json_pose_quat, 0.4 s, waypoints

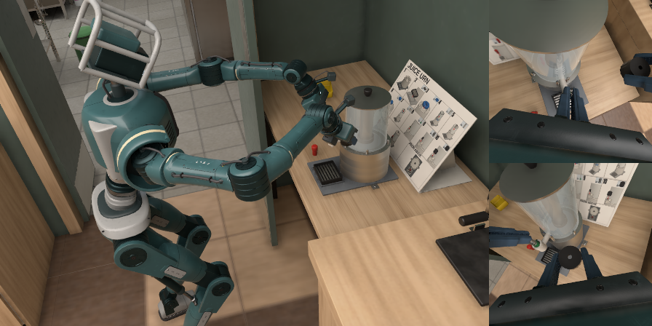R 620 -269 252, 59 28 -76, 42 -91 -1, 39. L 644 -145 233, 41 -38 -83, -68 -73 0, 4. Base. Camera 6 -1206 1080, 22 75 -63, 92 -37 -12
{"right": {"position": [0.620, -0.269, 0.252], "rotation": [0.078, -0.916, -0.201, -0.339], "gripper": 0.039}, "left": {"position": [0.644, -0.145, 0.233], "rotation": [0.105, 0.890, -0.349, 0.273], "gripper": 0.004}, "base": [0.000, 0.000, 0.000]}

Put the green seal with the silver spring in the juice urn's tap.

{"right": {"gripper": 0.000}, "left": {"position": [0.644, -0.145, 0.223], "gripper": 0.000}}
